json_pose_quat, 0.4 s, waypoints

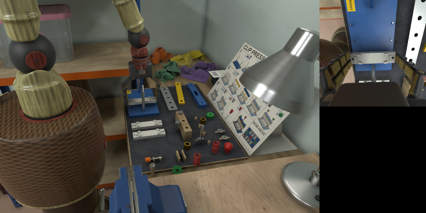R 365 147 15, 0 -1 -100, 100 5 0, 121. Camera 309 -720 551, 13 83 -55, 99 -15 0
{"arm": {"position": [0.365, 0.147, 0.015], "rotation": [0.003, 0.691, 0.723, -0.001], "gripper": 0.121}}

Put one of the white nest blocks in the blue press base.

{"arm": {"position": [0.366, 0.148, 0.013], "rotation": [0.001, 0.692, 0.722, 0.001], "gripper": 0.111}}
